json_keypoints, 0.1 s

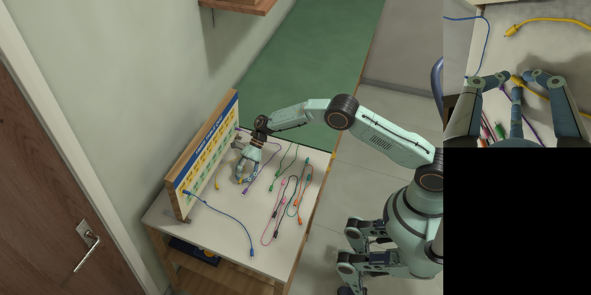R 640 141 19, 14 75 -65, -12 -63 -76, 27, tips 0 -22 147, 18 9 146, -20 9 146. Base. Camera 259 963 1198, 33 -59 -73, -90 -43 -6
{"arm": {"points": [623.2, 51.4, 96.3, 643.3, 156.2, 36.6, 637.5, 126.4, 0.8], "thumb": [0.0, -22.3, 146.9], "index": [18.5, 9.1, 145.8], "middle": [-19.6, 8.8, 146.4]}, "base": [0.0, 0.0, 0.000]}

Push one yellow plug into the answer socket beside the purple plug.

{"arm": {"points": [625.3, 52.5, 96.8, 642.9, 159.0, 38.5, 637.4, 126.7, -0.1], "thumb": [0.0, -22.1, 146.9], "index": [20.4, 13.6, 147.8], "middle": [-18.8, 14.3, 147.3]}, "base": [0.2, 0.0, 0.000]}
